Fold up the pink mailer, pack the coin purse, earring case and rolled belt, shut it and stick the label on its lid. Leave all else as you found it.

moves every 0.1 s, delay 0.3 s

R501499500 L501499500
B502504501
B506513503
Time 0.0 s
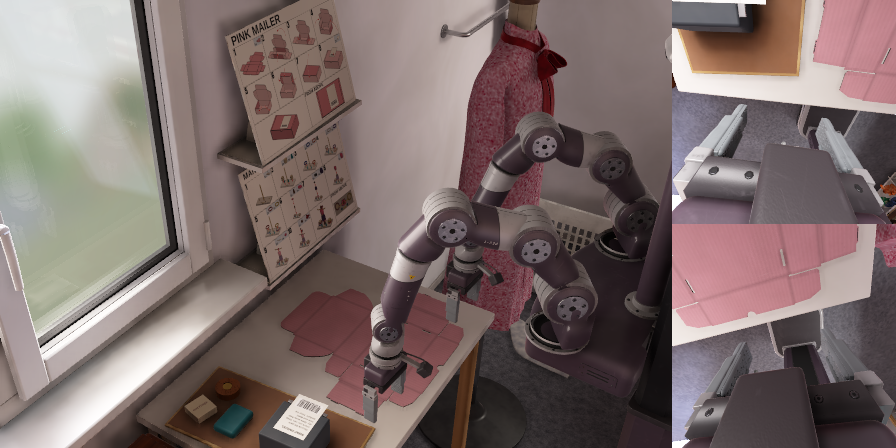C534 R574816628500600500560500580094e607696628 L522820552500600500560500580094e549698553

B511524505
B516536507
B520545509
B523552510
B524555511
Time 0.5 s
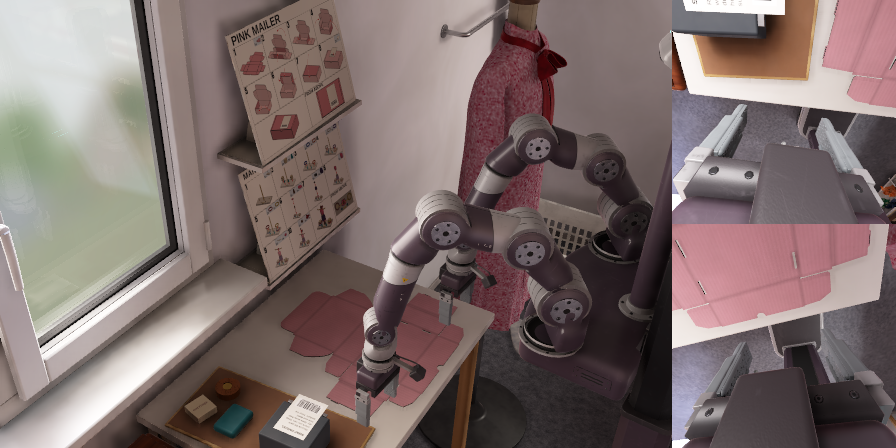C534 R567815624500600500559500581094e601696625 L516819547500600500559500581094e544699549

B524555512
B523552511
B521547509
B517538508
B512528506
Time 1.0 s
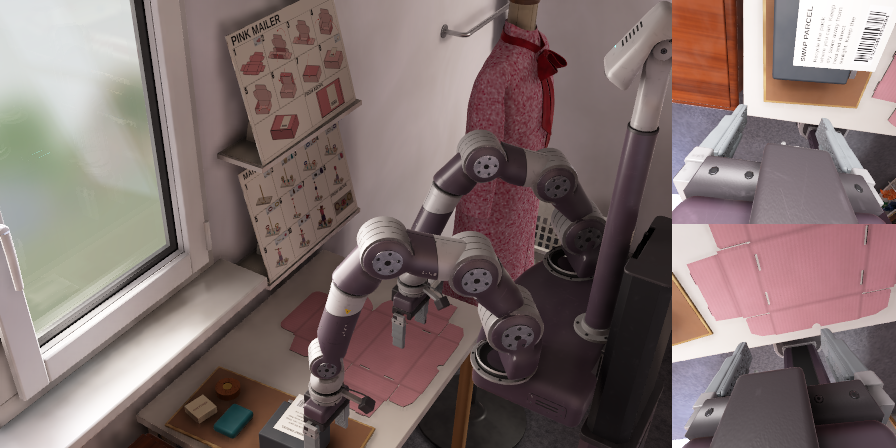C534 R540816606500600500556500583094e573696607 L491820527500600500556500583094e519699529

B507516503
hold
hold
hold
hold
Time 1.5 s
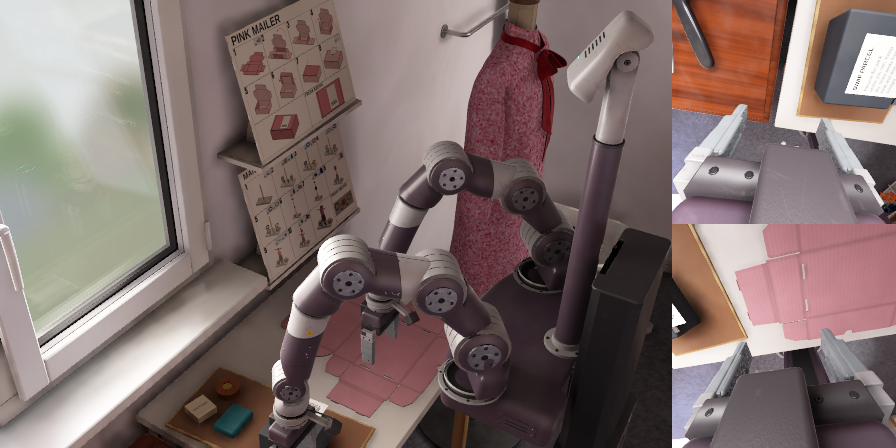C534 R521816592500600501553499585094e554696595 L475820513500600500554500584094e503698516

hold
R500500499
hold
hold
hold
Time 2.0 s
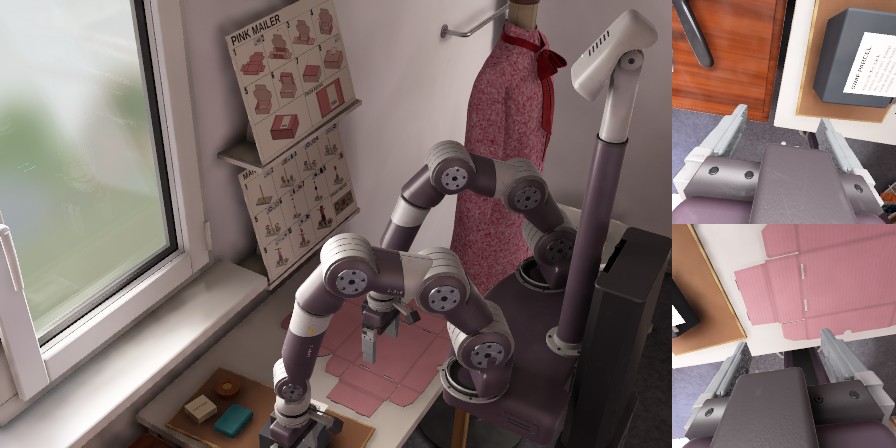C534 R522816593500600500553500585094e554696595 L475820513500600500554500584094e502699516

hold
R512502512 L514500517
R524504525500500500494 L528501534500500500494
R528504531499500501500 L533500541
R528504531 L533500541501500500500
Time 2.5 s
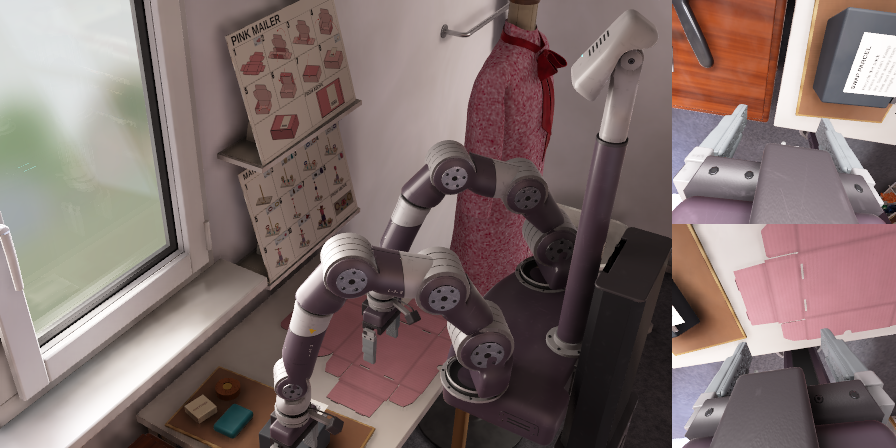C534 R523816593500600500553500585094e554696595 L476820514500600500554500584094e502698516

R527504529 L533502540
R527505528500500500495 L533502539501500499495
R528505529 L532501540501500499500
R528505530500500500500 L532501541
R527505530 L532501541
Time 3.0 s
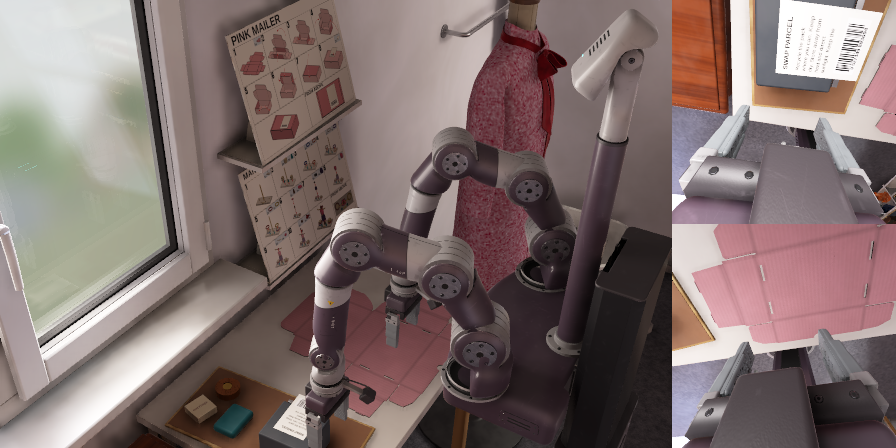C534 R537819609499600499553501585083e557694606 L494821536500600500554500584083e507696531

R528505529499500501494 L532500540502500499495
R528505529 L532500540
R528505529 L532500541
R527505529 L531501541
R527506529500500500495 L531502541501500499494
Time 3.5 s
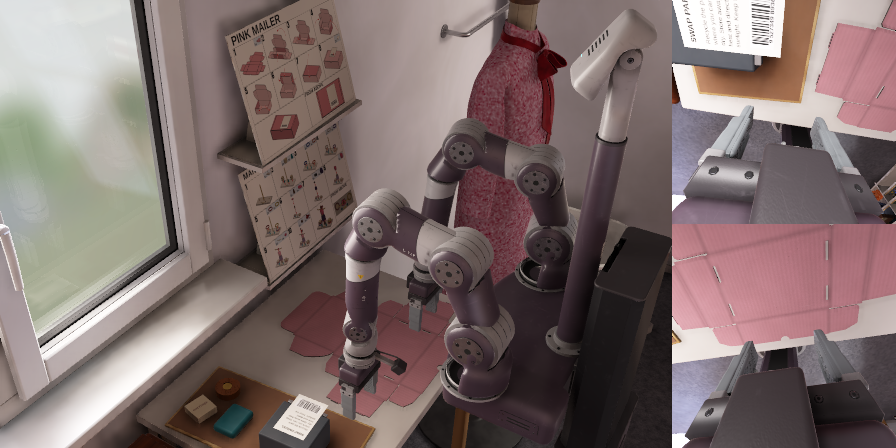C534 R552821626498600497553504584077e566696619 L511823558501600501554498584078e518697549

R527508529 L531504541502500499500
R526509527 L531506539
R522508523 L527507533
R518507519500500500500 L520507527
R510504510 L511503516
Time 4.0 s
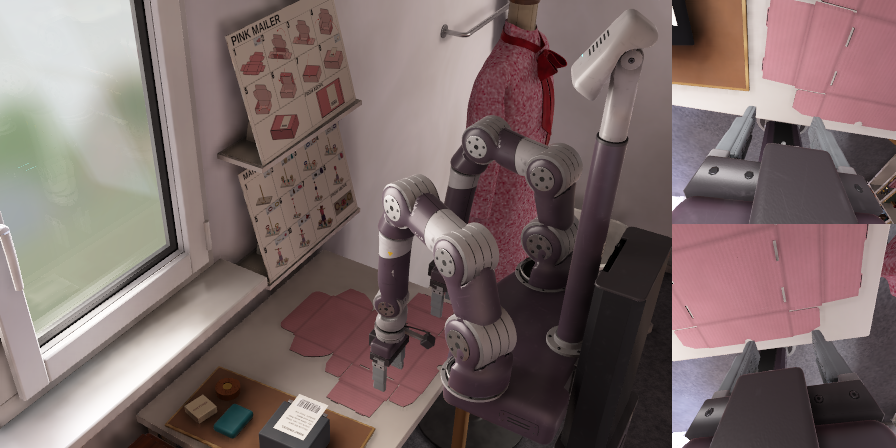C534 R565825640498600496553505584072e579699631 L526825578501600502554498584072e532699567

R503500502
L500499500501500499500
L500499499501500499500
L500499500
hold
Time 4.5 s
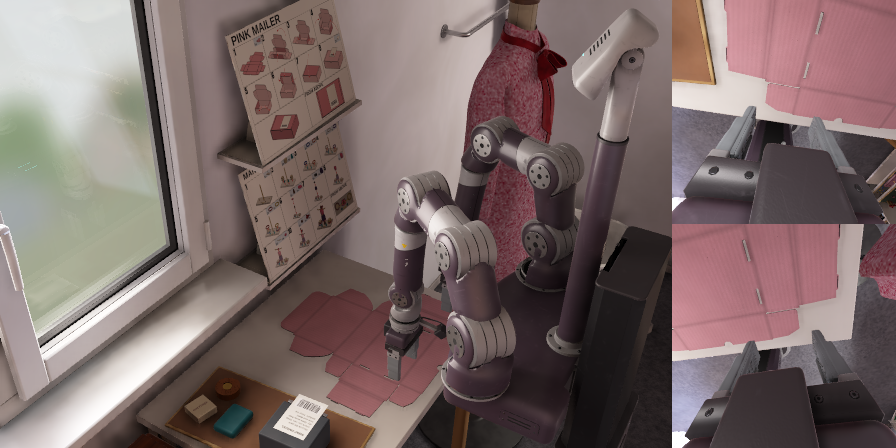C534 R573828649497600496553505584072e585703637 L536828589502600503554497584072e539702576

hold
hold
hold
R500498498 L500498498
hold
L501499499
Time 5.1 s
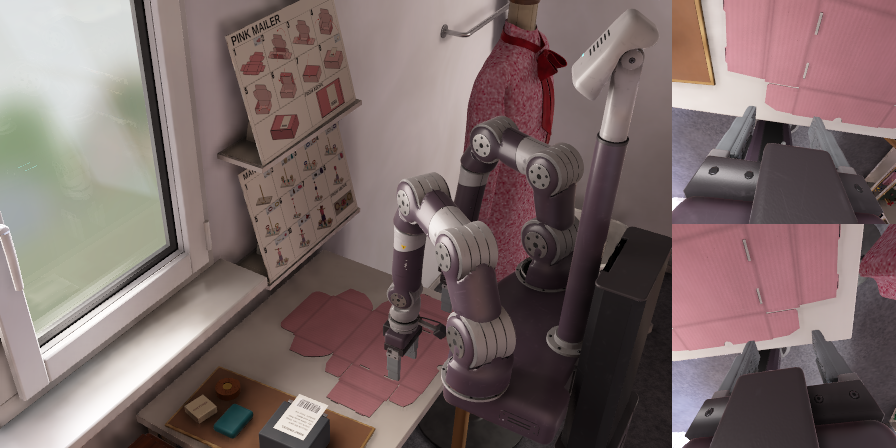C534 R573828648498600496553505584072e584703637 L535828590502600503554496584072e539702575

hold
hold
R501502499 L500502499
R501508499e500509500 L500508499e500509500
R500516499e499517500 L500516499e500517501
R500522499e499522500 L501522498e500522500
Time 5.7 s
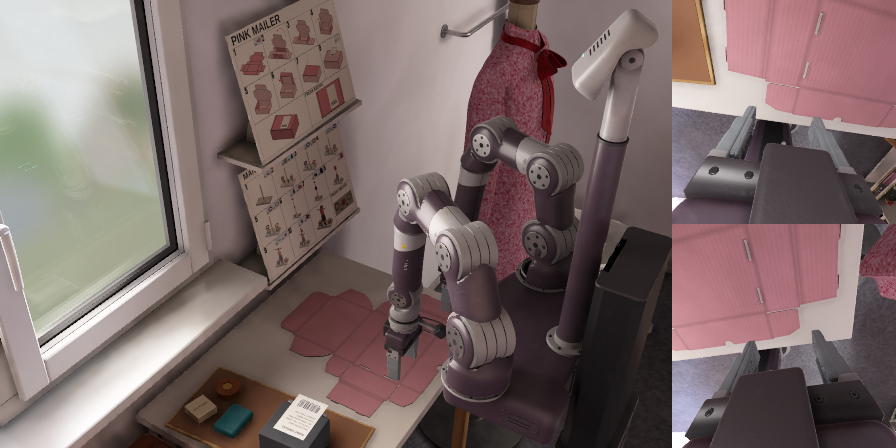C534 R573828648498600496553505584072e584702637 L535828589502600503554496584072e539702575

R500523499e499523500 L501523499e500524500
R501521499e500522500 L500522499e500523500
R501517499e501518499 L500518499e500519500
R500510499e502512497 L501511499e501512499
Re500505499 L501503499e500504500
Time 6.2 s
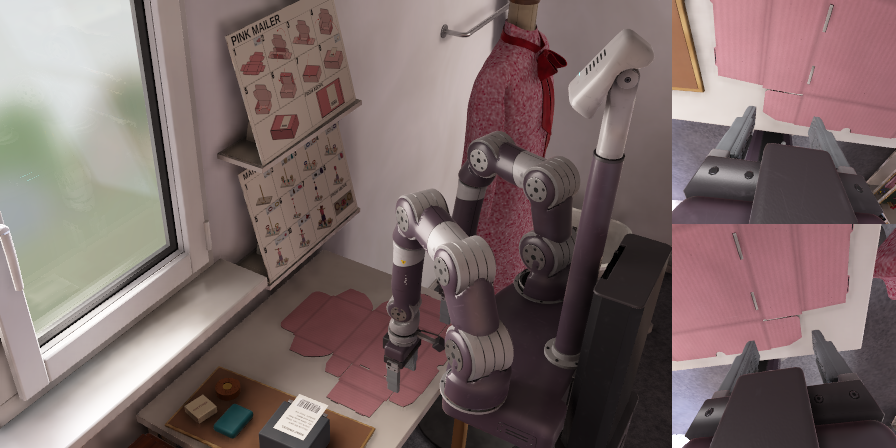C534 R573839648498600496553505584072e584712637 L536838589502600503554496584072e539712575

Re500501500 Le500501500
hold
R501500499
hold
R501506498 L500505498
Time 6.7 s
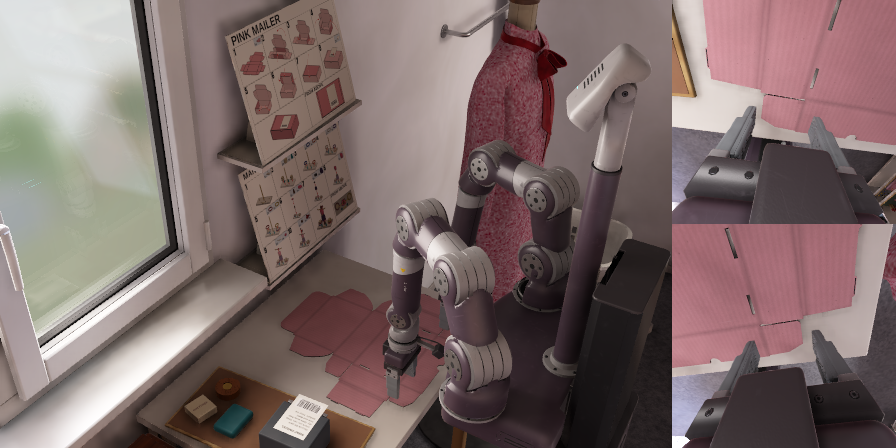C534 R573842648498600496553505584072e585717637 L536842589502600503554496584072e539717575

R503519496500501501500 L500516495501500499500
R504524495 L500521495502501499500
R503518497 L501517496
R501509498 L501509498
R500503499 L500503500
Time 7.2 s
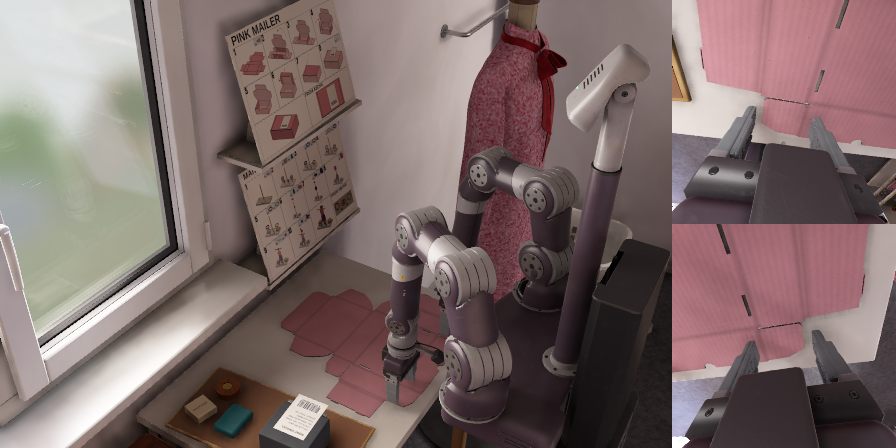C534 R574848647497600495554505584072e585721637 L535847588503600504554495584072e539721574

R500503499 L500502500
hold
R500503499498500501500
hold
hold
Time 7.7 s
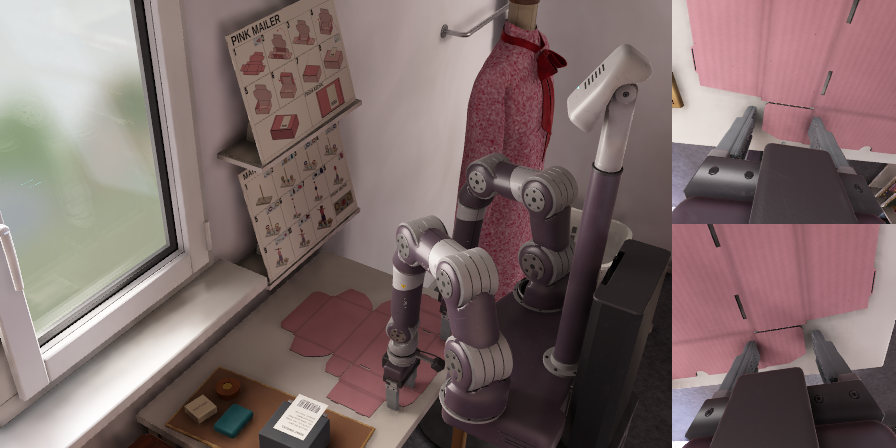C534 R574851647497600497554504584072e584726637 L536851588503600505554495584072e539726572

R496502493 L504502506
R493502488 L507502511
R494502490499500500500 L506502510
R496502496500500500500 L502501507500500500500
R497500498502500499500 L500499506498500501500
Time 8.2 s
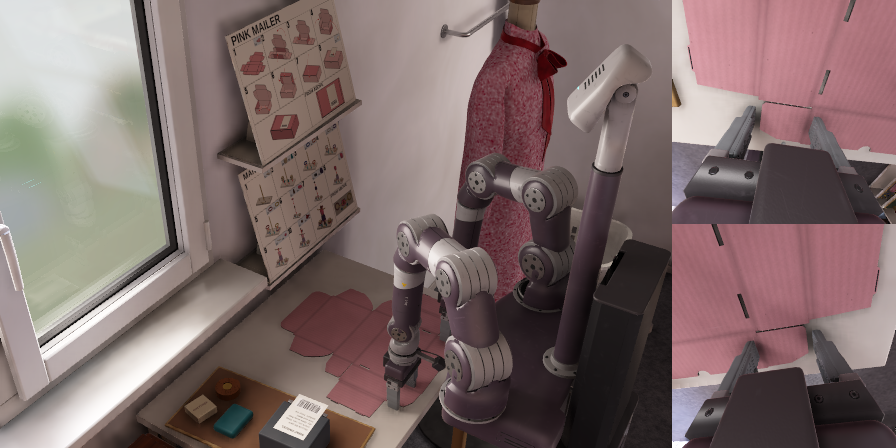C534 R574851645498600497554504584073e584726637 L537851589502600504555496584073e540725574

R497497497504500498500 L501497506496500502500
R497493496501500499500 L501492506499500501500
R496487495496500502500 L502487507504500498500
R495482492493500504500 L504482509507500496500
R495480488492500505500 L506479511509500495500
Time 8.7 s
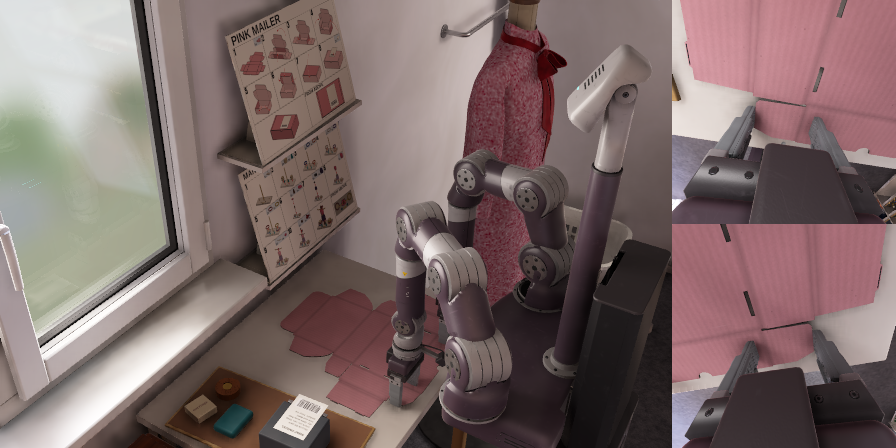C534 R573851644501600502554498584074e577724638 L537850590499600498554502584074e540724584

R493480486490500506507 L507479515510500494500
R491481483488501507490 L509479518511501493485
R488485479488501507500 L511483522511501493500
R486493475489500506475 L513490525509500494468
R487505477490500506500e500508497 L513503525508500494500
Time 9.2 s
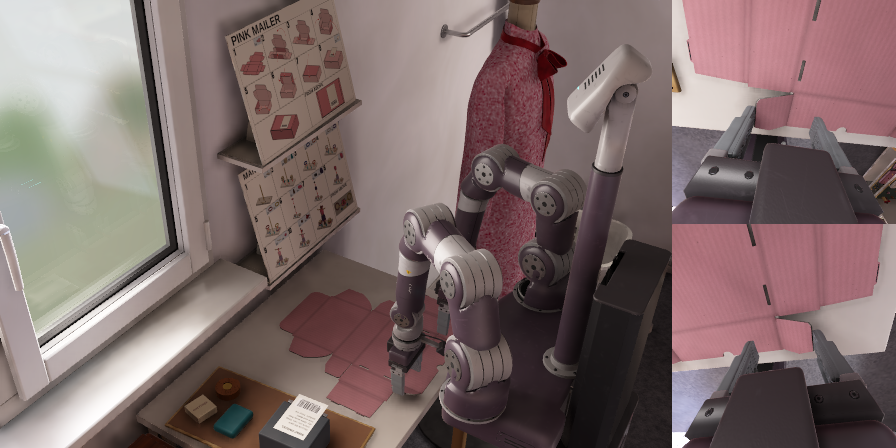C534 R570840642494600492554510584074e586717632 L539840593506599509554489584075e542717571

R489515481490500506488 L511515522508500494488
R490523483490500506500 L509523519509500494500
R491526486490500506500 L508526515509500494500
R492521489493500505500e491522514 L506520511508500495500e499526496
R495519491495501504500 L505519507506500497500
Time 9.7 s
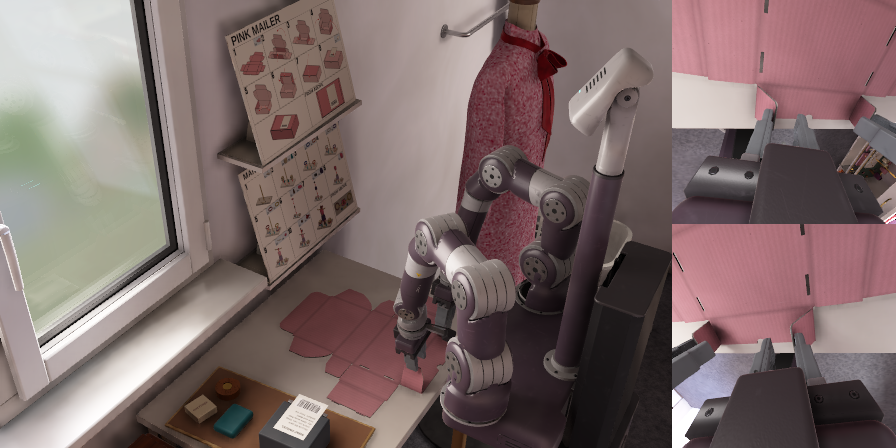C534 R565836632486597480552524582029e588715627 L545836602513597521552475581031e547717563

R498513495e494513509 L503513504
R500505500e497505505 L502505502502500499500e498507502
R500501498500500500500 L501502499500500500500
hold
hold
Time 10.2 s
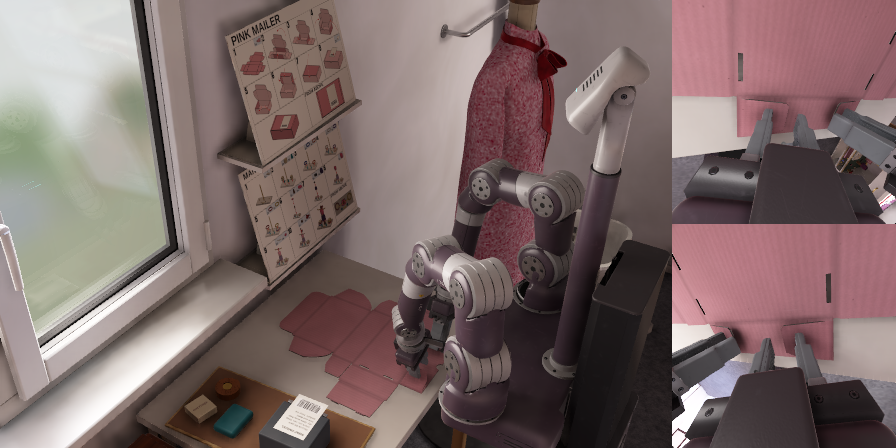C534 R561847628480593470551536578030e585726631 L548846608519593530550464578031e547730562

hold
hold
R500502499 L500501499
R501503500 L501503500
R501503502e498502505 L501503502
R501503504e496501508 L501503504
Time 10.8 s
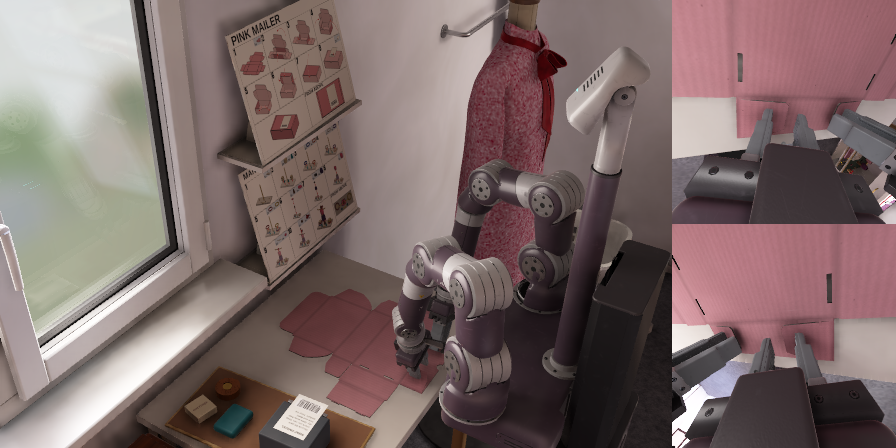C534 R561848627481593470551536578030e585727631 L548847607519593530550464578031e547731562

R502502507 L502502507
R502503509 L502502509
R502503509 L502502509
R501500508 L501500509
R500487505501499499500 L500487506500499500500
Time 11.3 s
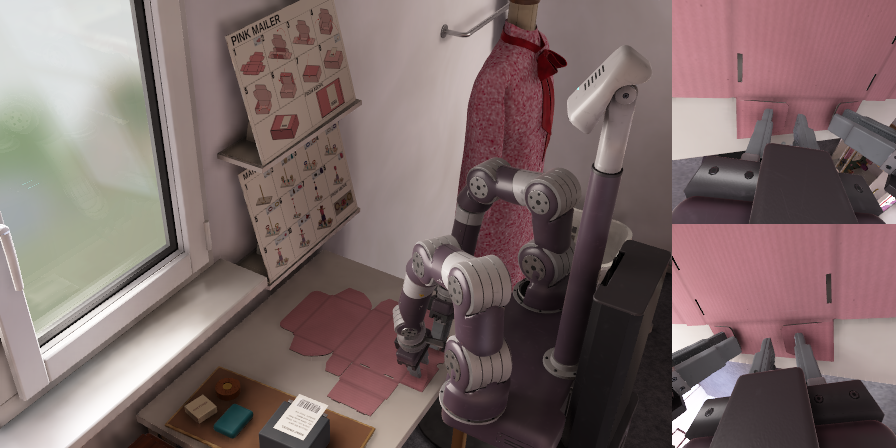C534 R562848629480593469551536578029e584727634 L548847609519593530551464579031e547731564

R497473504503498499506 L497473503498499501506
R487473513507499496500 L482473505495499504500
R477481526510499494511 L465482508491500506509
R470492535509500494500 L454492510490500506500
R469501540507500495509 L450501510492500505509
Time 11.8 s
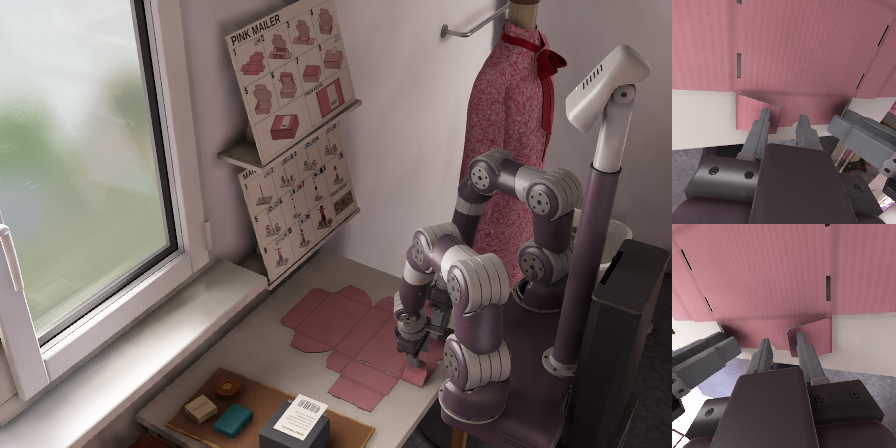C534 R562842633482594471550534580034e585721634 L548841613518594529550466580037e547725566

R473505542507500496500 L449506505493500504500
R477506543507500497510 L448507500494500504510
R478506544506500497500 L448507498495500505500
R478506544506500497506 L449507499495499505506
R481506539506500497500 L455506499495499504500
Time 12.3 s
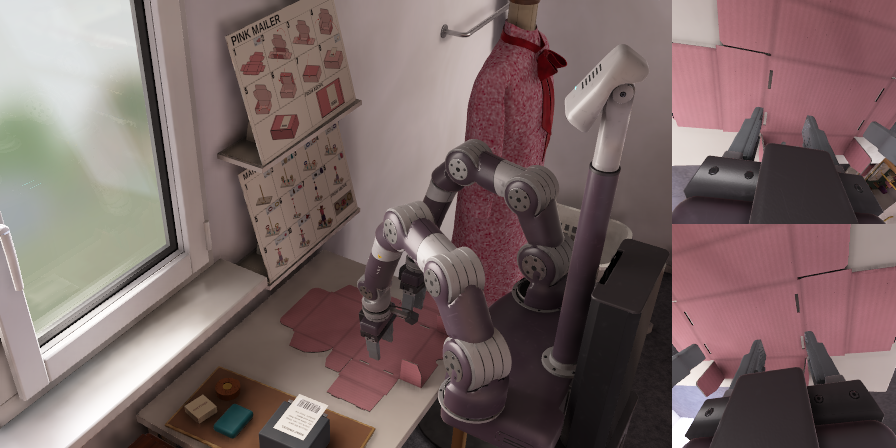C534 R546839655492599487552515584064e573718640 L522839617509599513553484584065e534721578

R485504531505500498500 L464505499496500503500
R492501517503501499500 L480502499498500503500
hold
L500499498
hold
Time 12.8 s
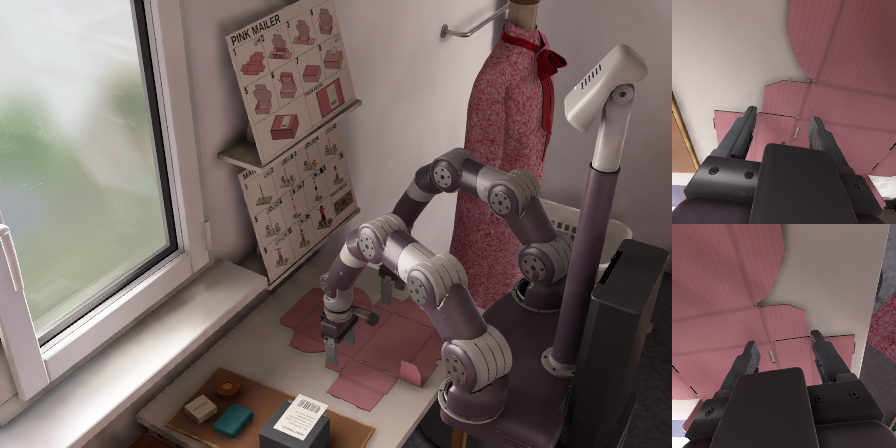C534 R535843676498600496552505585070e566728648 L498842617504600504553494585071e522730579

hold
hold
L500499500
L500499500
hold
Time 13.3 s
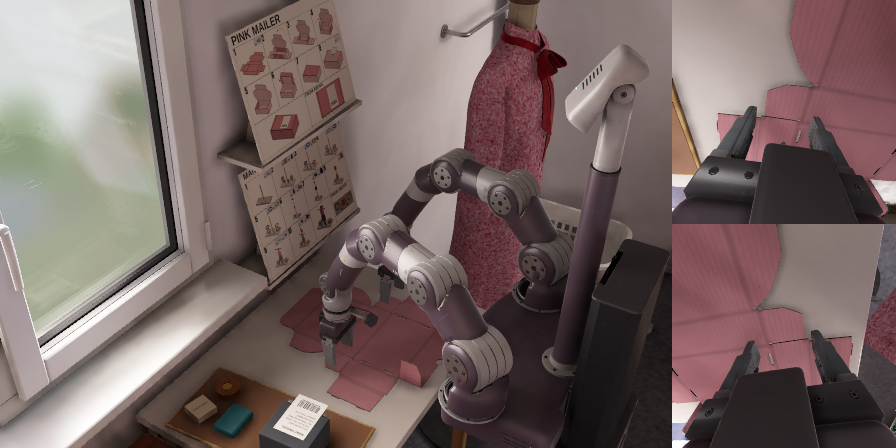C534 R535843676498600496553505585070e566729648 L498842617502600504553495585071e521730579

hold
R499512503499499501500 L499511500501500499500
R498524505 L498522501
R499524503 L499521501501500499500
R499515499 L501514501
R497506493 L505506505
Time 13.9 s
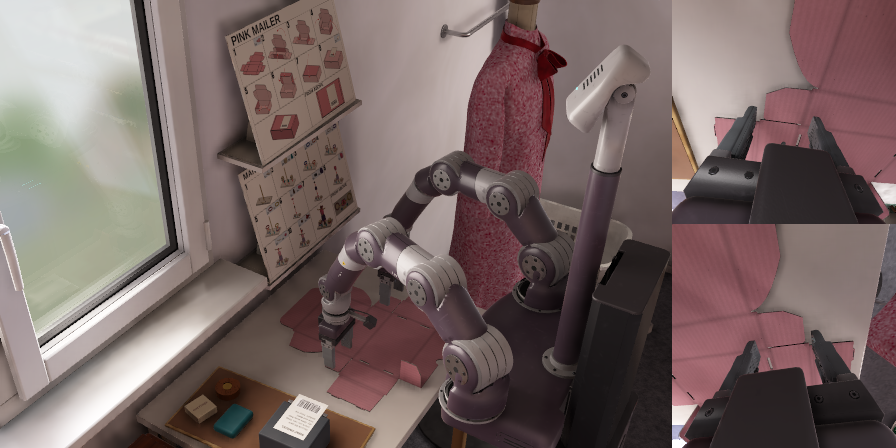C534 R535847677497600495552506585070e565731649 L497846617503600505553494585071e521732580

R494503488 L507502510
R495503489499500500500 L506502508500500500500
R497502493500500500500 L503501504499500501500
R498500494502500498500 L503499503498500501500
R498497494503500498500 L503497504497500502500
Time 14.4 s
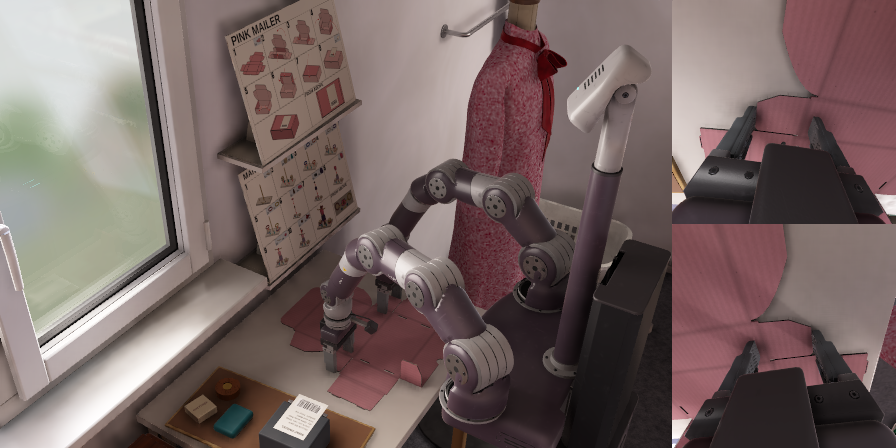C534 R534851676498600497552504585073e563737650 L499850620503600504553495585073e520738582

R497493493500500500500 L503492504500500501500
R496487491496499503500 L504486506504501498500
R496483489493499504500 L505482508507501496500
R495482487491500505500 L506480511509500495500
R493482484489500506500 L507480514511500493500
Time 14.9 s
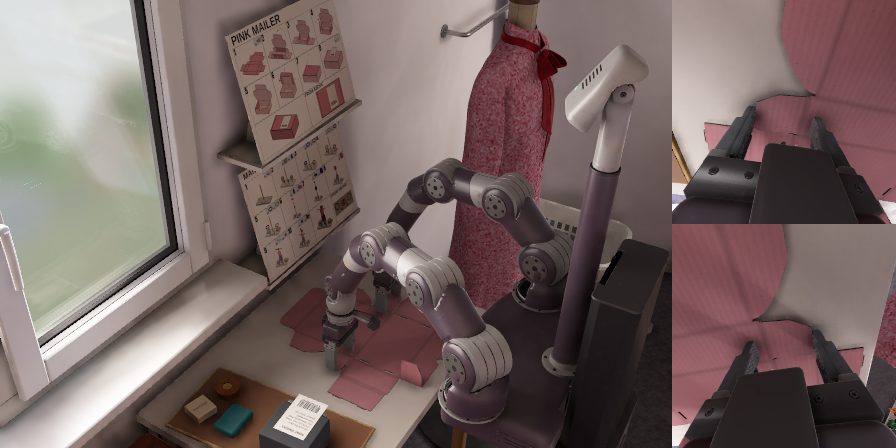C534 R533849675501600501553499585073e562735647 L499848620499600499553501585073e523738584

R491483482488500507487 L509481517512500493487
R489487478489500506500 L512485520511500494500
R487494475490500505474 L513492523509500494471
R488506476490500505500 L513505522508500494500
R490515479490500505488 L512515519508500495488
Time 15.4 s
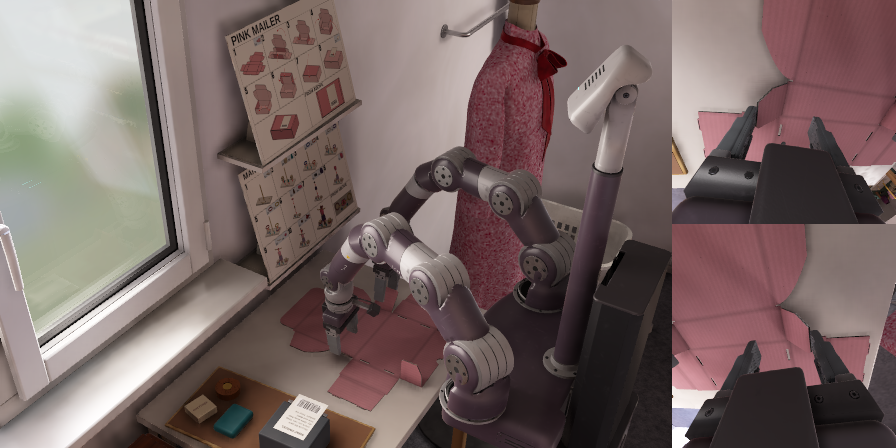C534 R530837671492599488552514584061e565727647 L502836624508599513552485584062e522729580

R492523482491500505500 L510523516508501495500
R493527485491500505500 L508527513508501495500
R493521489493500505500 L506520512508500496500
R496519490495500504500 L506519506506500497500
R499512493 L504512502
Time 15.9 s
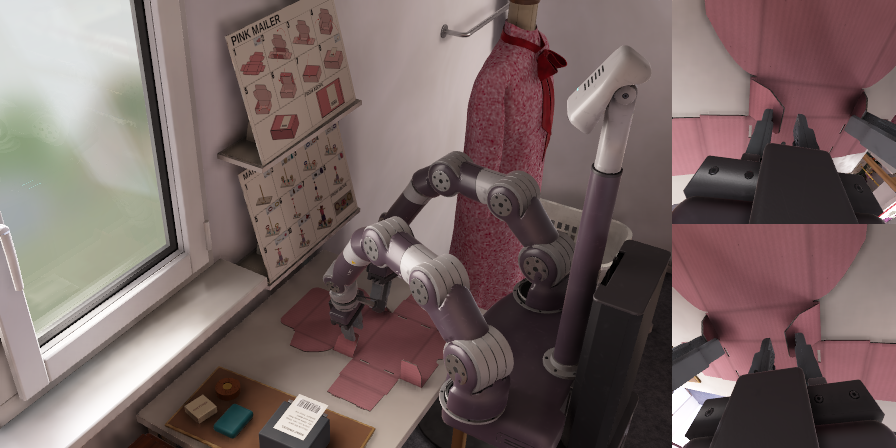C534 R524842660484595474550530581030e564730646 L508841635517595525551470581030e523733581

R500502497 L502502500
R501488498501500499500 L501487499499499500500
R504473498503500497505 L502473496497500502506
R519471495507500496500 L512471483493500504500
R534480490510499495508 L525479470490501506509
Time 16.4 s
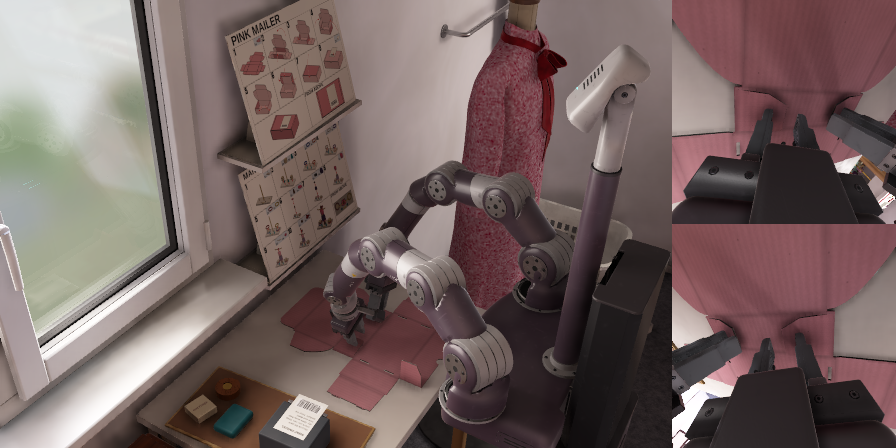C534 R523848657480593469549537579030e563737648 L510846637520593531550463579030e522740582

R532489484509493497500 L529487469493509507500
R522496481506486501504 L527493473496517506507
R508500480504479506500 L521495476498525505500
R498500480503473509504 L517495478500530505506
R496500479502471510500 L516495478501532505500
